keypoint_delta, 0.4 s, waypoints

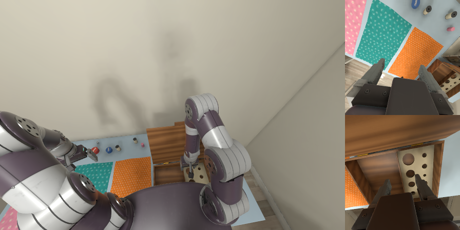R 97 754 264, 0 100 -1, 99 0 14, 67. L -451 598 227, 0 100 0, 89 0 46, 94. Base. Camera 932, 0 72 69, 100 0 0

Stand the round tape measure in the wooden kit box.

R501500499499500502499500501 L500500500 B501599499
